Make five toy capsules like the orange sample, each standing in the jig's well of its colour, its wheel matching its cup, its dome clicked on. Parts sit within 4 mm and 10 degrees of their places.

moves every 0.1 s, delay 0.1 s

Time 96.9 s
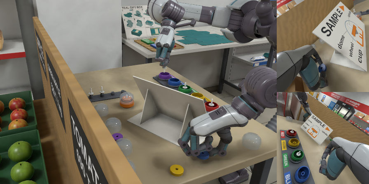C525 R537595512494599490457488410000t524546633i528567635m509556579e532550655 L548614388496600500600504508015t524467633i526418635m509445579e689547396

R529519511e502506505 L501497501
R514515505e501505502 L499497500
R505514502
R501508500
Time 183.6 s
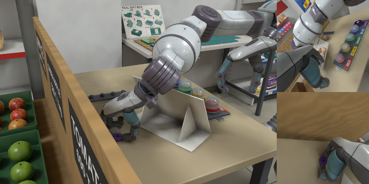C525 R488620414496600501404496526015t524532634i526581635m509554581e568550509 L583582434500599489600499492066t521485653i530399654m506399654e694537360

R496472507500499500500m500502498e493496514 L461471475501496500500
R492465517500498500500 L457478476501496500500
R488462526500496500500 L453482478501495501500e472491509
R486462535500495499500 L451486481501495501500e470492510
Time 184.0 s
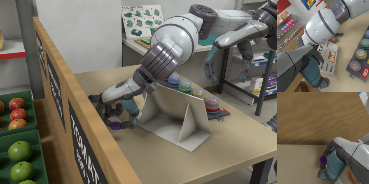C525 R486607419496600501403496524015t524532634i526581635m509556579e563545518 L567571424501600491600498498066t521485653i530399654m506399654e684533363

R486467541500494499500 L449488484501495501500e467492512
R487473545500493499500 L448494486501495501500e464494514
R488477548500492499500 L446497489501494502500e461496516
R491481551500491499500 L445501493501494502500e459499518
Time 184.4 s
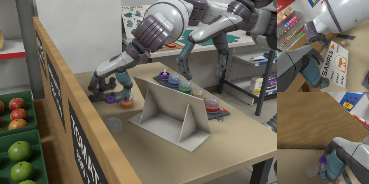C525 R481594436496600501401496515016t524532634i526581635m509556578e556536540 L545566417502600494600499505066t521485653i530399654m506399654e669530369

R493483552500491499500 L445503497501495502500e459499520
R497487553500491499500 L446507501501495501500
R500488554500491499500 L446511503501495501500
R504491554500490499500e499496566 L447516507500495502500
